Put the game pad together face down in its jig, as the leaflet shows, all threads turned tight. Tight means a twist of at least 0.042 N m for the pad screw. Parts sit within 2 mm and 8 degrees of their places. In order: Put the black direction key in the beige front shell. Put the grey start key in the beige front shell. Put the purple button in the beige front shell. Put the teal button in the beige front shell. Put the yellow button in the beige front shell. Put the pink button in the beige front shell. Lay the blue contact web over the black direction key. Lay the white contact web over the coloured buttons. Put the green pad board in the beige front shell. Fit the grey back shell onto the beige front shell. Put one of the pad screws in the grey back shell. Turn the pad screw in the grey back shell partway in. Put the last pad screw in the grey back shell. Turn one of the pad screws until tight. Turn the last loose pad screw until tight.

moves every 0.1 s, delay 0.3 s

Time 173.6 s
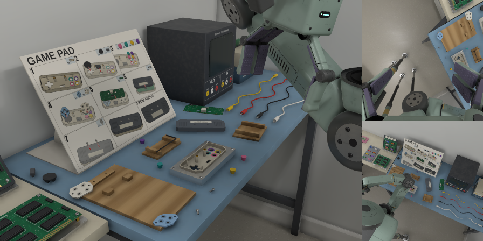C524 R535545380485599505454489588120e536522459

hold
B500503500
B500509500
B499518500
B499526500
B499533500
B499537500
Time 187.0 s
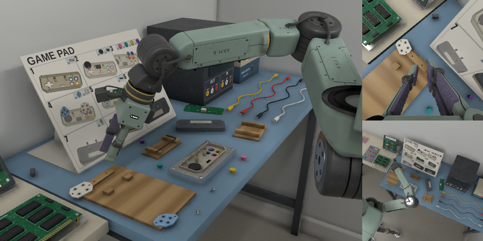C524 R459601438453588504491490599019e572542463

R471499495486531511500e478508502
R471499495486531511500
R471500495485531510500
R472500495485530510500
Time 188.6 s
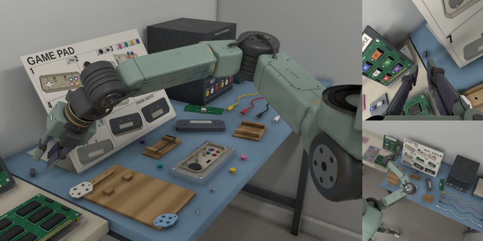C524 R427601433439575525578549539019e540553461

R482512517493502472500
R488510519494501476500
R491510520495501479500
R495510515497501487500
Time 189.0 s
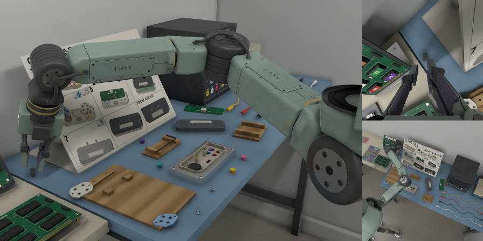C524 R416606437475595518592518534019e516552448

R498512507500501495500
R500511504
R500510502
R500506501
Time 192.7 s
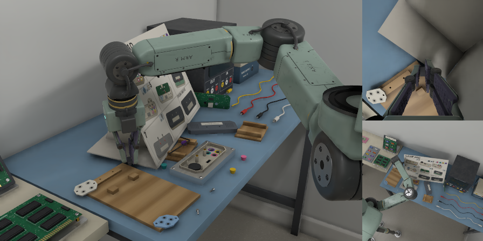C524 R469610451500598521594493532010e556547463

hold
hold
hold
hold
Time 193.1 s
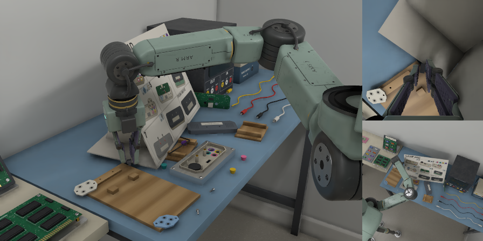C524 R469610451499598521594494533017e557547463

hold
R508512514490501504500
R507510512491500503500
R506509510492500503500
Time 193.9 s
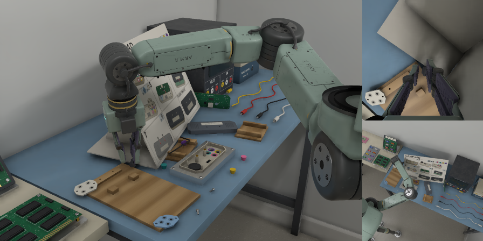C524 R469610451500597523594492532017e556546463

R500501502497500502500
R498500501
R496499499497500501500
R494499497
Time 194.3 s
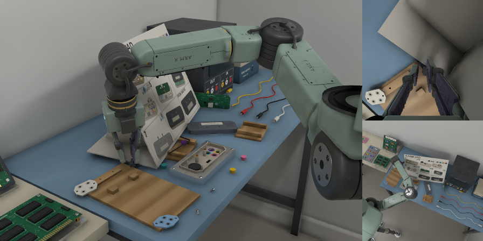C524 R469610451500597523594492532018e555546463

R492499495
R491499494
R491499494
R491498495
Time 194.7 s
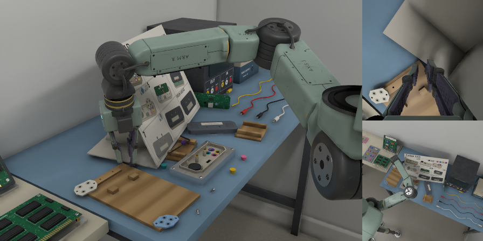C524 R467609449500598521594493532018e553546463

R491497494
R491495492
R490493490
R489492488
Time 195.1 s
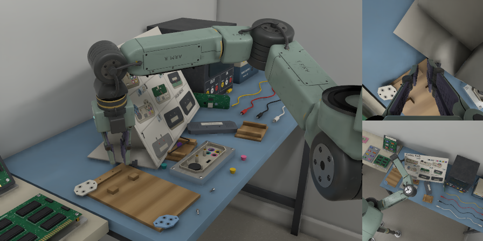C524 R463609447500598521594493533018e549546462

R489491487
R490490486
R490489486
R489489486
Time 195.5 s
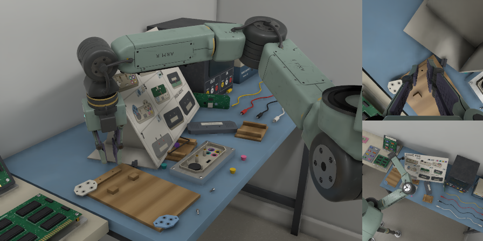C524 R459605442500598521594493533018e544544460

R489490486
R491492488
R492493490
hold
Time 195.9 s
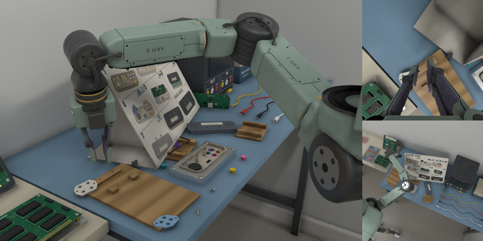C524 R454601436499598521594494533018e539542457

R498499498
R500500500
hold
R501500501501499500481
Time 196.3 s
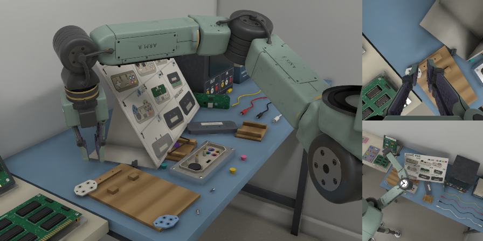C524 R452599434499598521594494533018e536541456

R506501506508495499500
R512503512515490499500
R517504515519486498500e510493501
R518505517521485498500e510502505
R518505518522485498500e511501505
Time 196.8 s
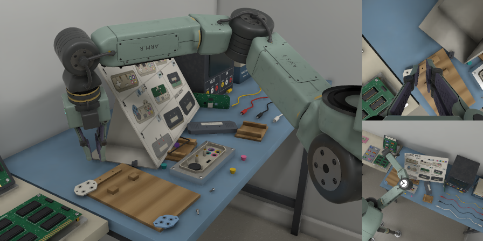C524 R455600436498595531592489538007e537539455

R518505518522485498500
R518505517521486498500e513493501
R514507515518488498500e509506505
R507509513511493499500e506512507
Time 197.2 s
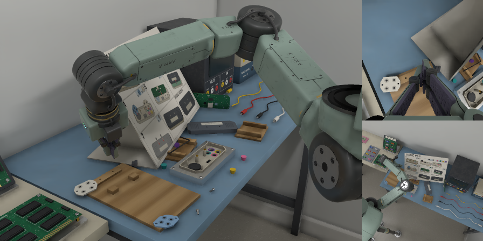C524 R462602443491581558581473551000e543538457

R502512511
R500511510
R499511508
R499507504
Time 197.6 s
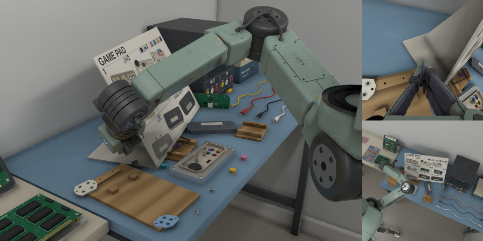C524 R466605449485570569575462555000e546540459

hold
hold
R500500500
R500502501
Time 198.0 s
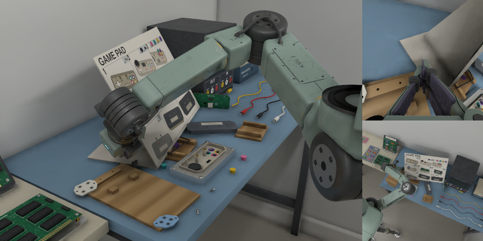C524 R466608451485571569575462555000e546542460

R499504502
R499505503
R499505503
R500505502
R500506502
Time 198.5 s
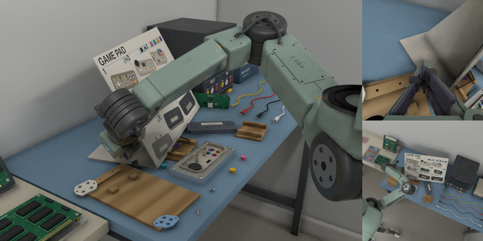C524 R465609452485571569575462555000e546543460

R502505500
R504504499
R505502498
R505501497
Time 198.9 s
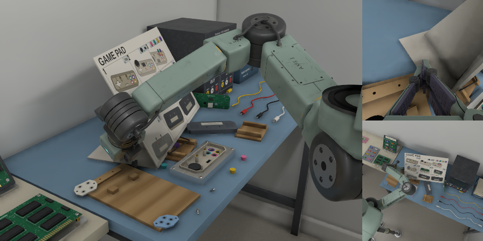C524 R465612452485571569575462555000e546544460

R505500497
R506500497
R506500497
R505500497
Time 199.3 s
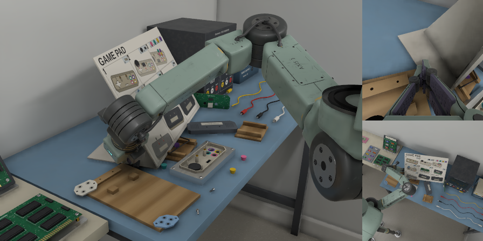C524 R467612451485571569575462555000e547544460

R505500498
R505500498
R505500497
R505500497
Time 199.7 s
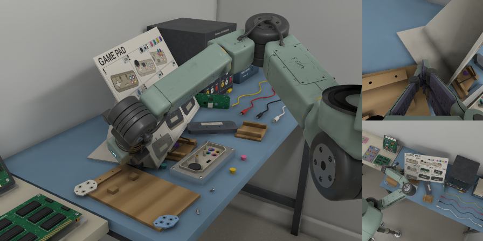C524 R470612450485571569575462555000e548543461

R506500497
R506500497
R505500497
R505500497
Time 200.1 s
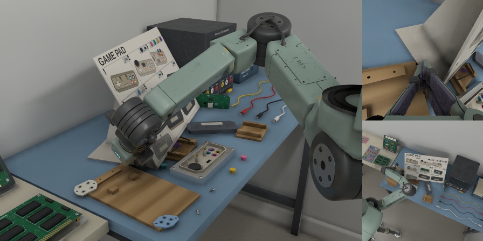C524 R472612449485571569575462555000e549543461

R505500498
R506500498
R506500497
R505500497
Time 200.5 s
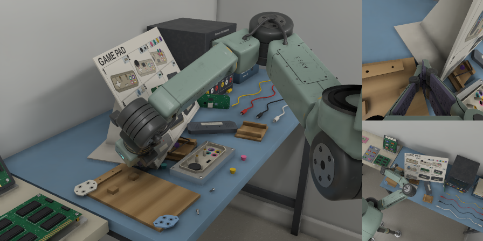C524 R474612448485571569575462555000e550543461

R505500497
R505500498
R506500497
R505500498
